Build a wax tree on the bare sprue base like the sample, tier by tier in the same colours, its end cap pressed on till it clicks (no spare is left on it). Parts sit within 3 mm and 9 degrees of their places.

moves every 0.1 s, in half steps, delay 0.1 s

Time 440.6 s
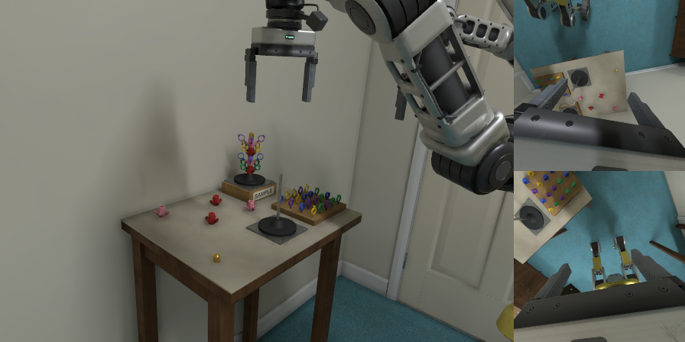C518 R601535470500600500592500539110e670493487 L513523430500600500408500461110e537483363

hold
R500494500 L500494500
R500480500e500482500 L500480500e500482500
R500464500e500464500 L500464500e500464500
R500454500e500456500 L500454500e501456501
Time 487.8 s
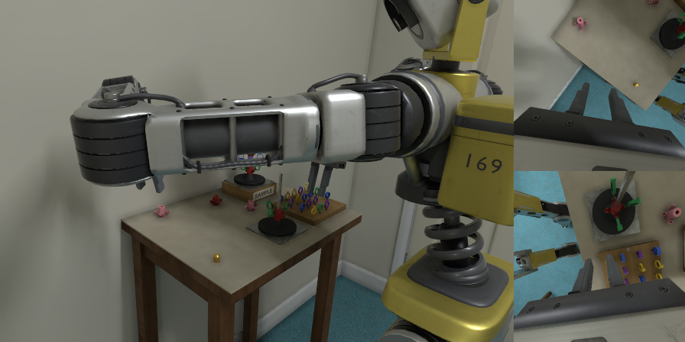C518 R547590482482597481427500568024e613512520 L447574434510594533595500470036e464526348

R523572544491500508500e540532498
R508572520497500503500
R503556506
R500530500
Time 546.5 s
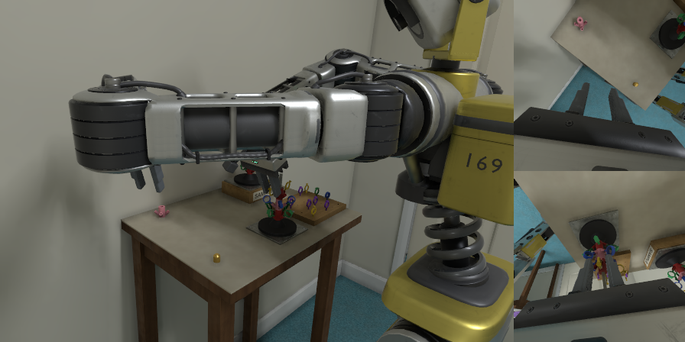C518 R515585465529591531426500567024e554509486 L447573434510594533595500470036e464522348

R489462489e495478486
R506458483490500510500e520466517
R544470482473500524500e563468573
R574492495463500533500e602482610
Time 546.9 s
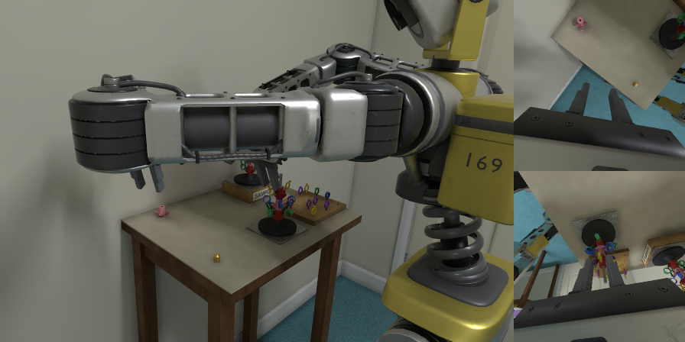C518 R515579463526592529426500567024e556504487 L447573434510594533595500470036e464522348

R585514513458500538500e631498618
R586528528457500536500e657512610
R578534552460500533500e673538592
R565540570464500529500e677556568
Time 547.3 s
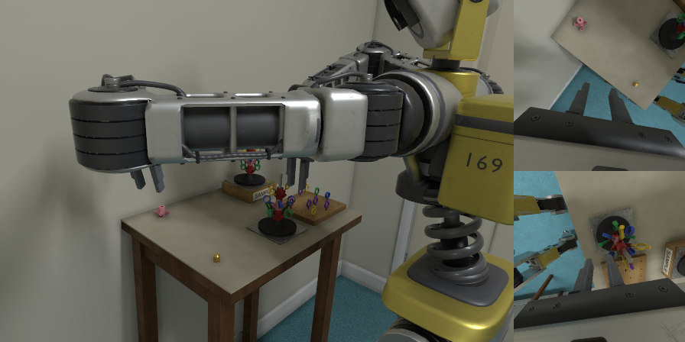C518 R532581465499600500426499567024e584503510 L447573434510594533595500470036e464522348

R554548581469502525500e666560539
R540560576477502519500e630556516
R523574550487500513500e561548502
R510578521
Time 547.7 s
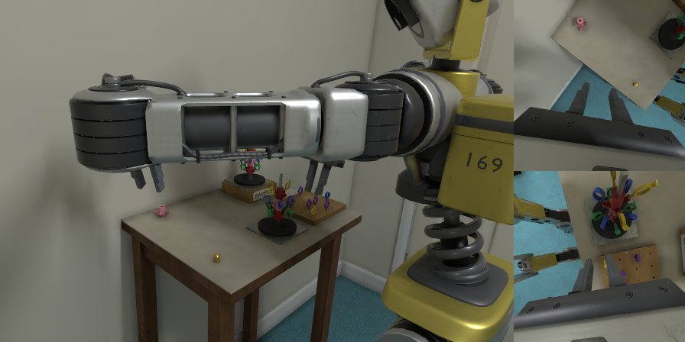C518 R544592481479595477427500568024e618515520 L447573434510594533595500470036e464522348

R501566507
R501548501500500500500
R501522501
R500504500
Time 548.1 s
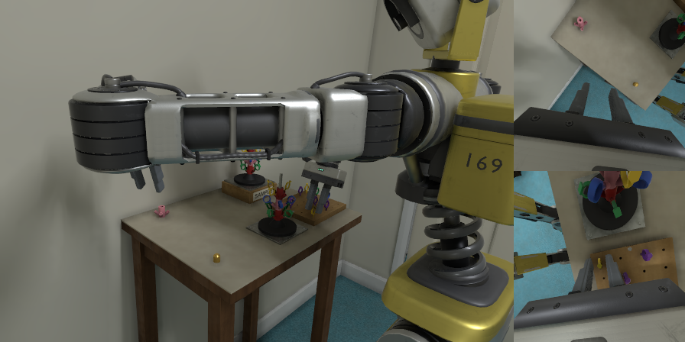C518 R545606484477594475426500568024e619523520 L447573434510594533595500470036e464522348

hold
hold
hold
R500500500500500500483
hold
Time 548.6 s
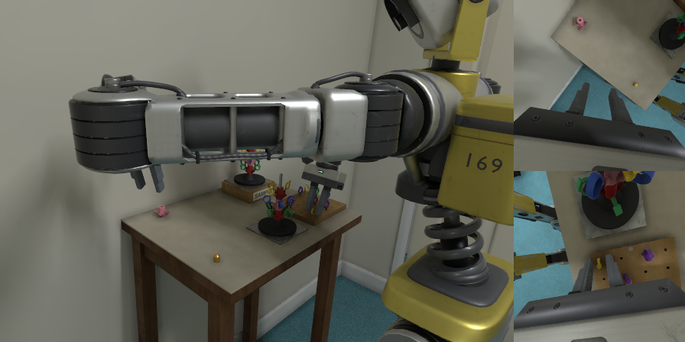C518 R545607484477594475426500568024e619523520 L447573434510594533595500470036e464522348

hold
hold
R500498500
R500476500
R500446500
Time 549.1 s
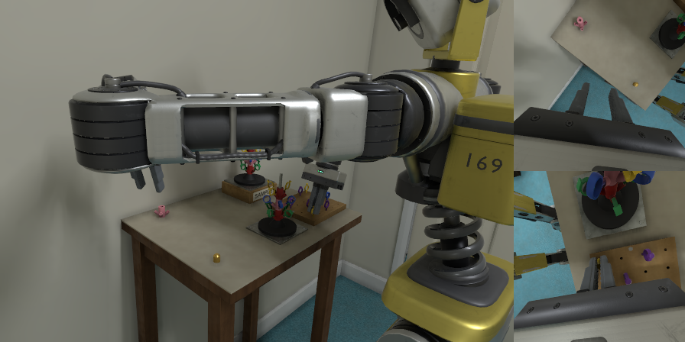C518 R546606484477594475426500568006e619523520 L447573434510594533595500470036e464522348

R497422491506486494500
R495408480514464489500e462442498
R491428467527440485500
R485460459537422484500
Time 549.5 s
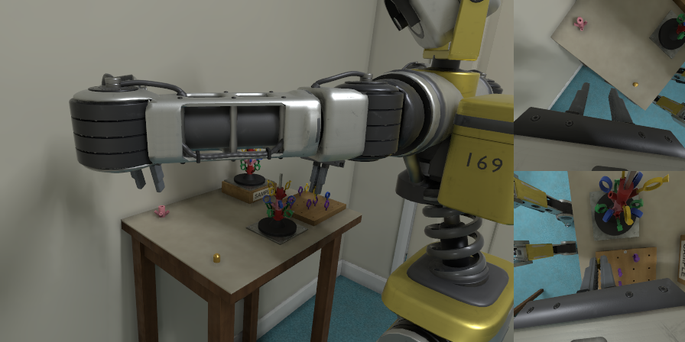C518 R545588481486597479415499553006e617515520 L447573434510594533595500470036e464522348

R479478456543414486500
R475480457544412494500e387450462
R474480456544412502500
R471478456544412511500
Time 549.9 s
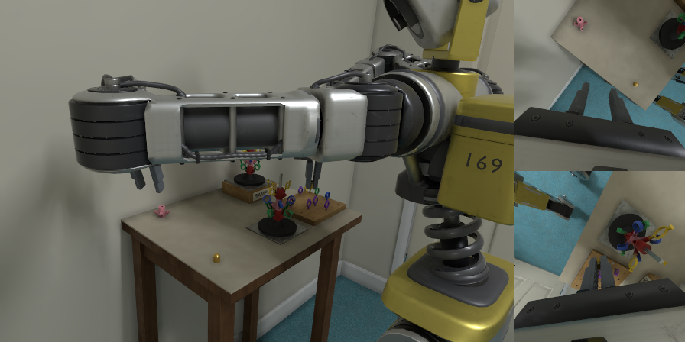C518 R540583471499600508401499489006e593504514 L447573434510594533595500470036e464522348

R465478456539412518500
R462482458535416522500
R462502478524442519500
R465524504510472510500
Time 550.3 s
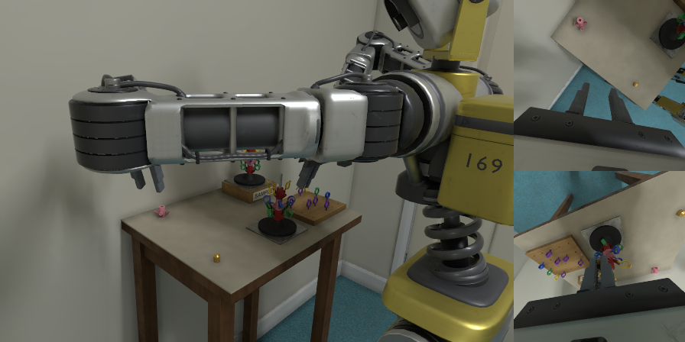C518 R532579462473592528427500431006e577496505 L447573434510594533595500470036e464522348

R476524512503490503500
R491510508
R499502501
hold
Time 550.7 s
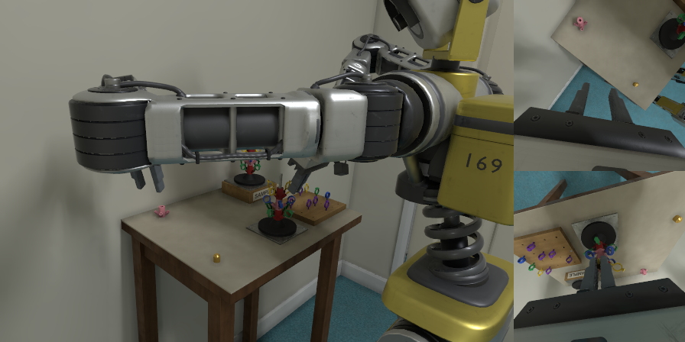C518 R528583464469591529433501426006e575499504 L447573434510594533595500470036e464522348

hold
R499502501
R496504504e499496499
R494508506
R494508506
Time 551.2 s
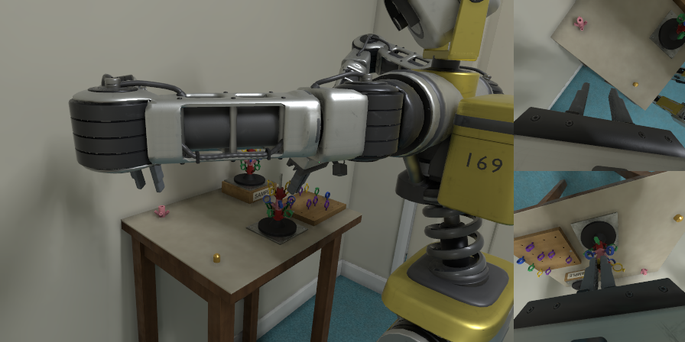C518 R527583465469591529432500426006e575498504 L447573434510594533595500470036e464522348

R494510506500498500500
R494508506
R496506504
hold
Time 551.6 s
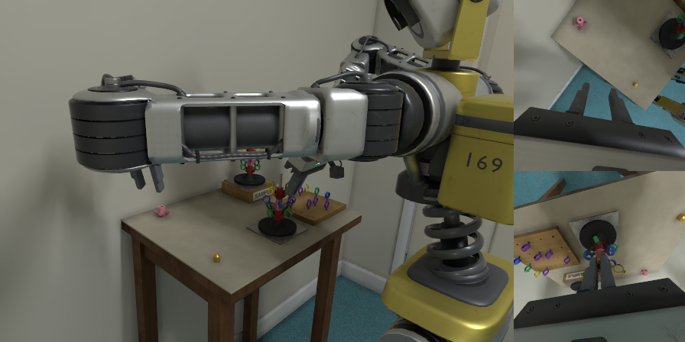C518 R526585466469591529433500426006e575499504 L447573434510594533595500470036e464522348

hold
R501500501500500500517
hold
hold
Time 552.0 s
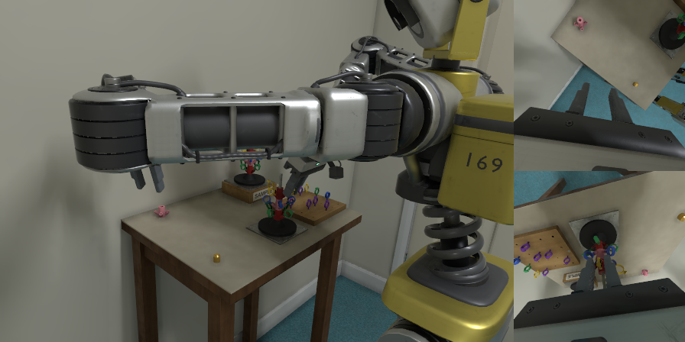C518 R526586466469591529433500426024e575500504 L447573434510594533595500470036e464522348

hold
R501498499 L500500503500500500504
R507480493 L497508525503484500500
R514458489 L491518554504464499500
R532458505490522493500 L486530586506442500500
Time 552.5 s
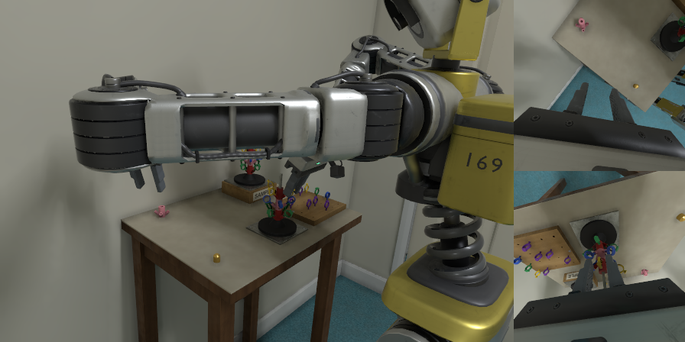C518 R527584465469591529433500426023e575499504 L447574436509594534597500475040e464522349

R552474528479550484500 L480538614508424500500
R559500549471570481500 L478542627510416502500
R559520557465580481500 L478542627510414504500
R556530560461582485500e591536545 L478544621510414507500
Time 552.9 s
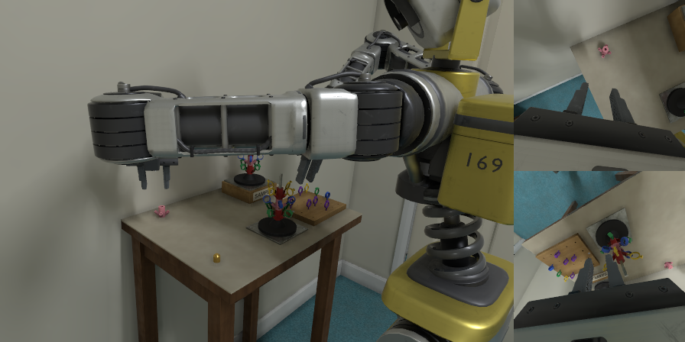C518 R536578470486596523413498451023e586497510 L443582459490592538596500527040e462525367

R553530560461582491500e603538540 L480552614510418507500
R549528559459584498500e620546534 L486556580506442506500
R546528559457584505500e630548522 L492554541503470503500
R543530559462582512500e634548506 L496536513503488503500
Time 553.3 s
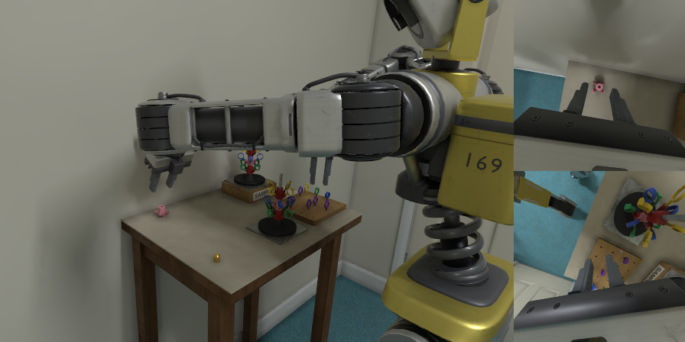C518 R548585484499600495401499514023e609506518 L440593482466589531567500574040e467531395

R537536559464578518500e634548492 L499514501
R526556544476558515500e586546489 L500502500
R514576523489530508500e530534496
R503574509497510503500
